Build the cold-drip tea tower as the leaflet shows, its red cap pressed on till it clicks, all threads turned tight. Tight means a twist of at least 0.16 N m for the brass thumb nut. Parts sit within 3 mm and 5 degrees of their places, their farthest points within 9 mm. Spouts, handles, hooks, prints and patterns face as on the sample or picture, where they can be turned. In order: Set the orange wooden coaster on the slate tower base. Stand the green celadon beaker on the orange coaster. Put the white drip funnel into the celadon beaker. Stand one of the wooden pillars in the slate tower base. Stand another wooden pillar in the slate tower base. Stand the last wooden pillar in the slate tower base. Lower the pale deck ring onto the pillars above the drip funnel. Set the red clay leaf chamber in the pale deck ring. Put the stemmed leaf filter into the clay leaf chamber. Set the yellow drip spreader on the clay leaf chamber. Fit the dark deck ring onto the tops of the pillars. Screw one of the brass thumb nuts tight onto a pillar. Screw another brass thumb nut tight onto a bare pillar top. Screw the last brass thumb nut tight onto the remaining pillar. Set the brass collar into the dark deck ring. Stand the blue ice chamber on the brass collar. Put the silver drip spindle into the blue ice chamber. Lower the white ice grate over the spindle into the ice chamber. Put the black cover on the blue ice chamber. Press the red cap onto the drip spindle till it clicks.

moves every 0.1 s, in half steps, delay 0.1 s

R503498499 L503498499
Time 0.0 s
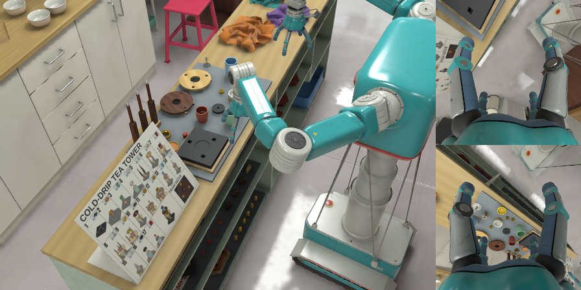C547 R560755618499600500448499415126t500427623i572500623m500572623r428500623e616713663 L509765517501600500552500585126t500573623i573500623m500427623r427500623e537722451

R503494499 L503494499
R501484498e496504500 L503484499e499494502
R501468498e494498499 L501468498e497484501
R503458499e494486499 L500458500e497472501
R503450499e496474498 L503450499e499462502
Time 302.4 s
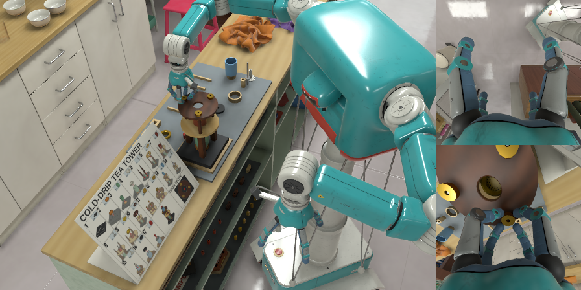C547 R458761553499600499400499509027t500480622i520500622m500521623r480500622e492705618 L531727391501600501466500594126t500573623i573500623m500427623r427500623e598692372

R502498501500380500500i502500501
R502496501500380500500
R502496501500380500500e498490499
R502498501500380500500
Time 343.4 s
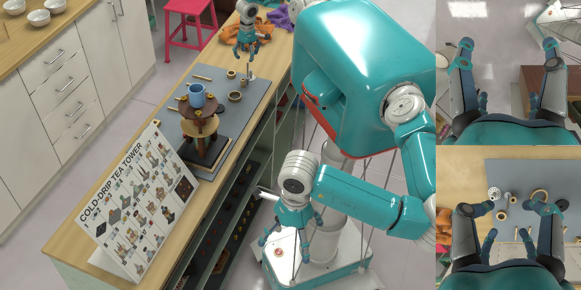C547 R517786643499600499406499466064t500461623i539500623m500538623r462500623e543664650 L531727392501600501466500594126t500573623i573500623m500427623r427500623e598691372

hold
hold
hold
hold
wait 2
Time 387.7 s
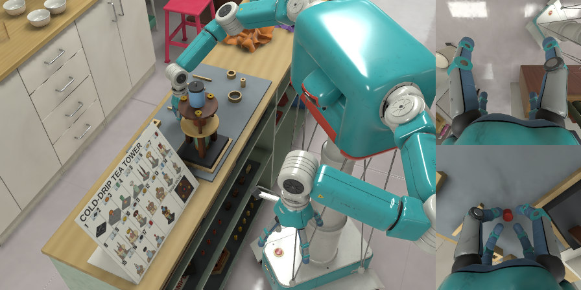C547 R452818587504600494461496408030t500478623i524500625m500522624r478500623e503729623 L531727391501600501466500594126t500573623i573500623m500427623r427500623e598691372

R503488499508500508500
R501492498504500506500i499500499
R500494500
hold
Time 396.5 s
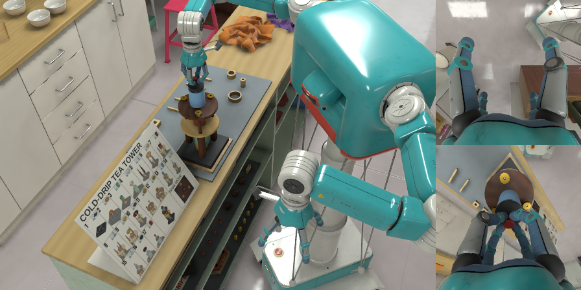C547 R471738548498600499462499407011t500489622i512500621m500514622r487500621e492693617 L531727391501600501466500594126t500573623i573500623m500427623r427500623e598691372

hold
hold
R503506499
R503516499
R504512502
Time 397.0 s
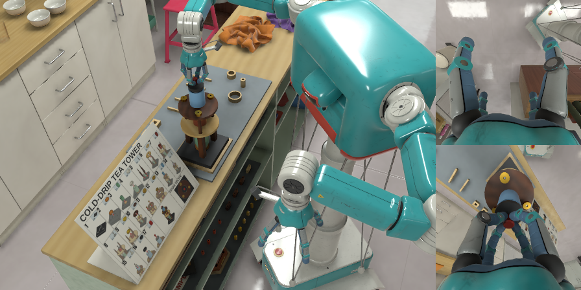C547 R471739548498600499462499407011t500489622i512500621m500514622r487500621e492693617 L531727391501600501466500594126t500573623i573500623m500427623r427500623e598691372

R504502502
hold
hold
Rt500511494i483500491m500483491r516500491
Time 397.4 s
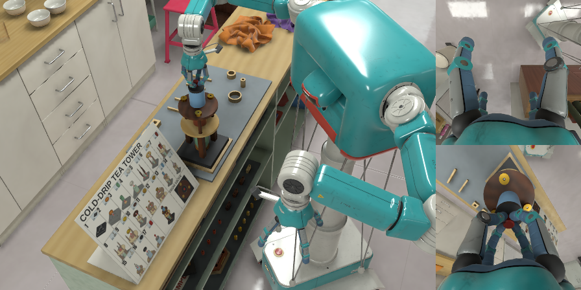C547 R471741548498600499462499407011t500489622i512500621m500514622r487500621e492694618 L531727391501600501466500594126t500573623i573500623m500427623r427500623e598691372

Rt500499500i499500500m500499500r501500500
Rt500499500i501500500m500501500r499500500
Rt500498500i502500500m500502500r498500500
Rt500497499i503500499m500503499r497500499
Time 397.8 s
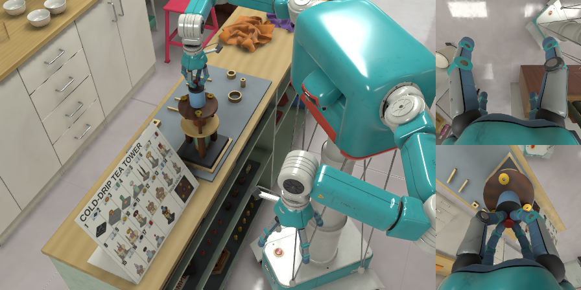C547 R471740548498600499462499407015t500487622i513500623m500515623r485500622e492694618 L531727391501600501466500594126t500573623i573500623m500427623r427500623e598691372

Rt500491500i508500500m500508500r492500500
Rt500481500i518500500m500517500r482500500
Rt500476501i525500501m500524501r476500501
Rt500473501i529500501m500528501r472500501
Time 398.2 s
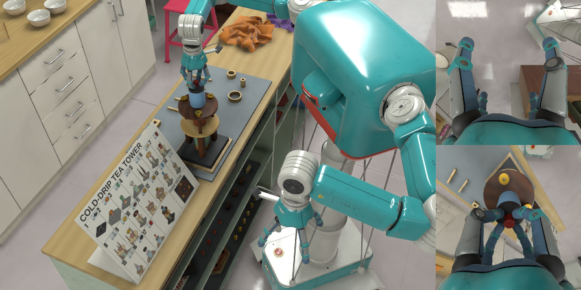C547 R471741548498600499462499407031t500478622i521500622m500523622r478500622e492694618 L531727391501600501466500594126t500573623i573500623m500427623r427500623e598691372

Rt500473501i529500501m500529501r471500501
Rt500472500i529500500m500529500r470500500
Rt500477500i527500499m500526499r474500499
Rr483500499
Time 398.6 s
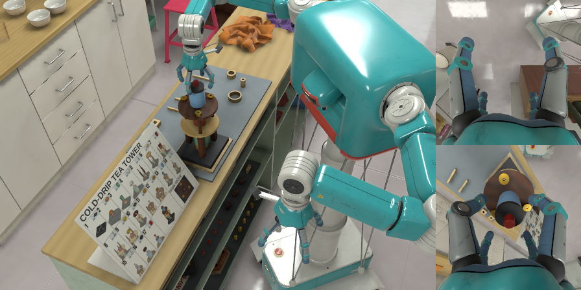C547 R471741548498600499462499407098t500444624i554500624m500555624r445500624e492694618 L531727391501600501466500594126t500573623i573500623m500427623r427500623e598691372

Rt500491499i510500499
Rr497500500
hold
hold
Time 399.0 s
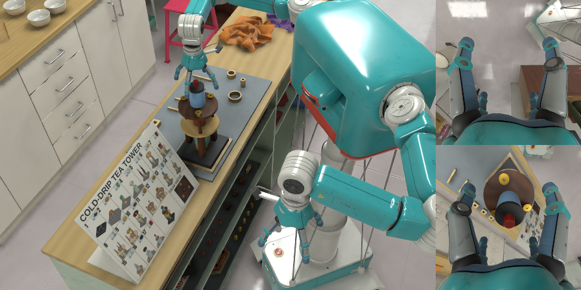C547 R471741548498600499462499407126t500428623i573500623m500573623r427500623e492694618 L531727391501600501466500594126t500573623i573500623m500427623r427500623e598691372

hold
R502486501
R502466501
R509446504
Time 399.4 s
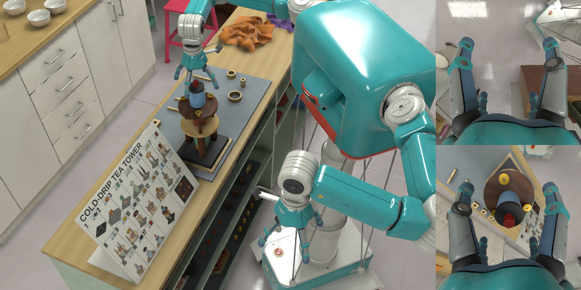C547 R471740548498600499462499407126t500427623i573500623m500573623r427500623e492694618 L531727391501600501466500594126t500573623i573500623m500427623r427500623e598691372

R523432508
R547438518
R573456527
R591474532
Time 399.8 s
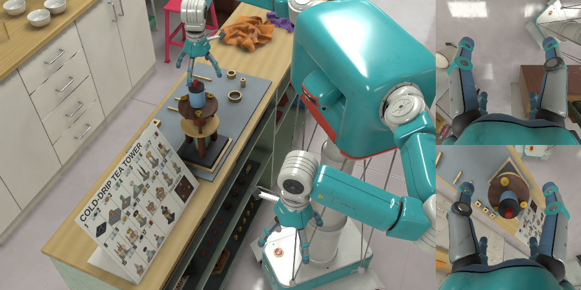C547 R476728550498600499462499407126t500427623i573500623m500573623r427500623e493688619 L531727391501600501466500594126t500573623i573500623m500427623r427500623e598691372

R594482534
R583488529
R565490521
R540492513
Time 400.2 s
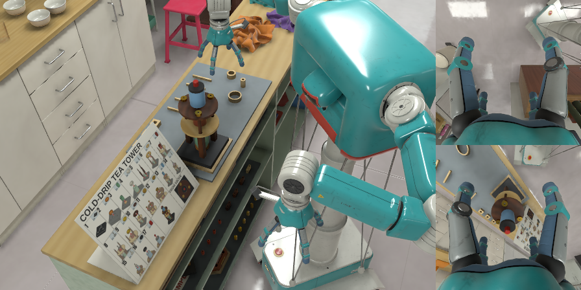C547 R495724557497600499462499407126t500427623i573500623m500573623r427500623e499684628 L531727391501600501466500594126t500573623i573500623m500427623r427500623e598691372

hold
R504498502
hold
hold
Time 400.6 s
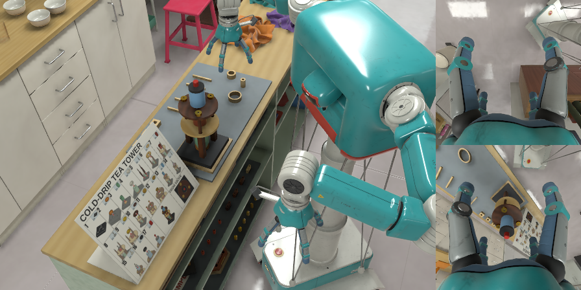C547 R500724558498600500462499407126t500427623i573500623m500573623r427500623e501682630 L531727391501600501466500594126t500573623i573500623m500427623r427500623e598691372

hold
hold
hold
hold
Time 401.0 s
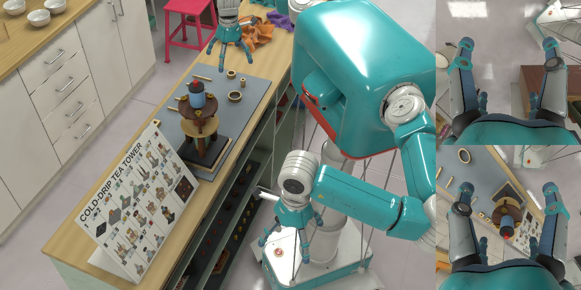C547 R500724558498600500462499407126t500427623i573500623m500573623r427500623e501682630 L531727391501600501466500594126t500573623i573500623m500427623r427500623e598691372

hold
hold
hold
hold
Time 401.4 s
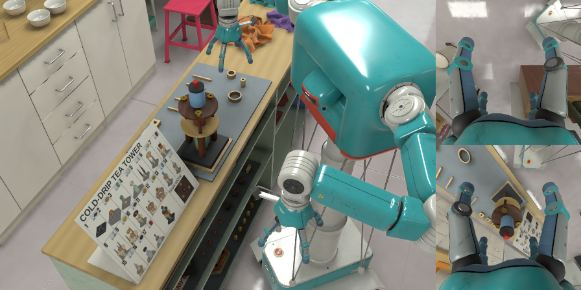C547 R500724558498600500462499407126t500427623i573500623m500573623r427500623e501682630 L531727391501600501466500594126t500573623i573500623m500427623r427500623e598691372

done
